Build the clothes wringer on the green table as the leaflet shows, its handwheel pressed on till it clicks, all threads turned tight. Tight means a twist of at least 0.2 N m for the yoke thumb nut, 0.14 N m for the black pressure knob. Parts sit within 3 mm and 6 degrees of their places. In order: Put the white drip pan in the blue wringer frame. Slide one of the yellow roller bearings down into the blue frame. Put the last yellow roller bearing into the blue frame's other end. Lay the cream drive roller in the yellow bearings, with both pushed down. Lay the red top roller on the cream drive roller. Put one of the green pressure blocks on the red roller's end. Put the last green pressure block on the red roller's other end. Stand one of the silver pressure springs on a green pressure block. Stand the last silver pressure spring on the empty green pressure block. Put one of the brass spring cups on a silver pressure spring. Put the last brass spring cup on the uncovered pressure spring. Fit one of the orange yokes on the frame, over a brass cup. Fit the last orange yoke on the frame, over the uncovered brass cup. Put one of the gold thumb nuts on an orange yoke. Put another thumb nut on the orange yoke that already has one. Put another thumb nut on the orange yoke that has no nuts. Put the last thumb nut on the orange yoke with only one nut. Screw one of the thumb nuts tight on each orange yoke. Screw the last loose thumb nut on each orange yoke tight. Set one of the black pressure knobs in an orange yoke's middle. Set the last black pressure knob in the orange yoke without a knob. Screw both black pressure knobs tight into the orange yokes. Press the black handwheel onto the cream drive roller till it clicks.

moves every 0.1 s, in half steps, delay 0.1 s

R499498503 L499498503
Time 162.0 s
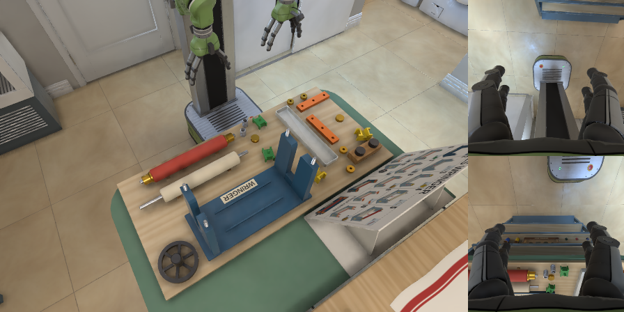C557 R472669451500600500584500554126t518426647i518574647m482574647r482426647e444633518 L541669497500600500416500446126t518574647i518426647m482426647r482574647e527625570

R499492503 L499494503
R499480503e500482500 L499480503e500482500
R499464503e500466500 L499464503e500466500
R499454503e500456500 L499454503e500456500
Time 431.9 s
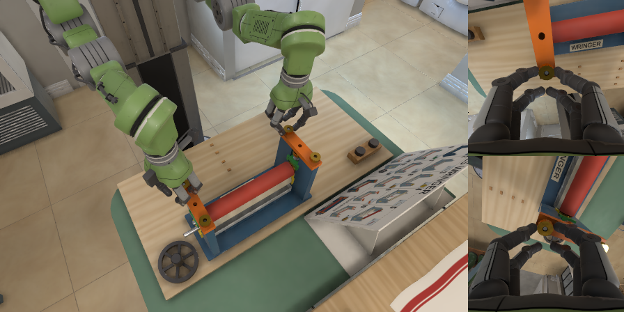C557 R464643321500600500583500444027t518478647i518521647m482515645r482484645e420602380 L529643367500600500407500464021t519519647i518482647m482492643r482507643e496602434

Rm500507501r500493501 L496490502500484500500t500502499i500498500m500498500r500502500
Rm500504501 L492488501500460500500i500497499m500497500r500503500
Ri500500499 L490490498500434500500t500506500i500495500m500489502r500511502
Rm500502500 L488496492500412500500t500504500m500488503r500513503
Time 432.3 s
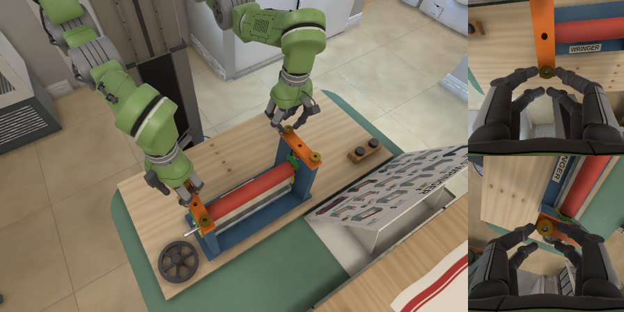C557 R465643321500600500584500446033t518475647i518525647m482523646r482477646e420602380 L528641367500600500415500447026t519521646i518479646m482490643r482509643e496602433

Rr500499500 L488498488500398500500m500488503r500512503
Rm500501500 L490500487500394500500r500508502
L494498487499394498500m500495501e504508485
Re501502497 L497498488500394500500e502494488
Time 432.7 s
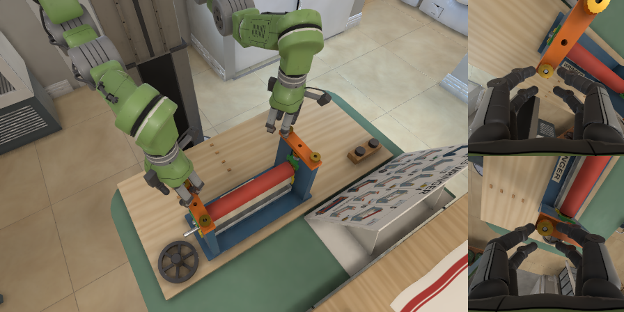C557 R465643320500600500584500446033t518475647i518524646m482524646r482476646e420602380 L527641365500600500473500404033t519525646i518476646m482478646r482522646e496605430

L499498487500394500500e505492487
Re501504497 L501500487500394500500e504492485
L505500487500394500500e509494485
Re503502497 L509502490500394500500r500501500e506492489
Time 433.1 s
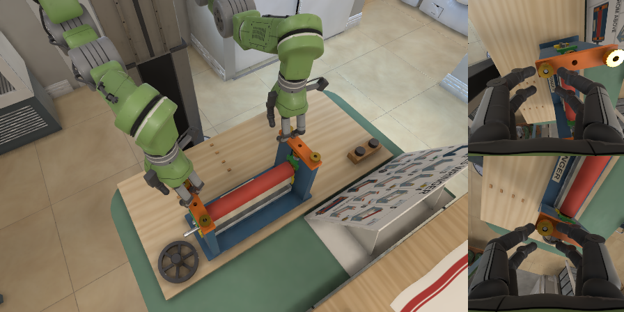C557 R465643321500600500584500446033t518475647i518524646m482525647r482476646e420603380 L527641361500600500548500412033t519525646i518476646m482476646r482523646e497603427

Re503504497 L511504491499394498500e507492491
Re500494500 L513506494499394498500
L512504497500394500500t500495500i500505500m500504500r500496500
L513504501500394500500
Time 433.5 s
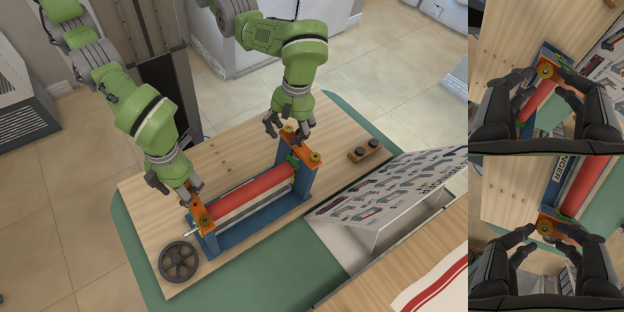C557 R465643320500600500584500446033t518475647i518524646m482525647r482476646e420602380 L530643359500600500596500471033t519525646i518476646m482476646r482524646e499604425

L514502503500402500500
L512502503500420500500t500495500i500505500m500504500r500496500
L508498503499446498500m500504500r500496500
L502498504499474498500t500499500i500501500m500501500r500499500
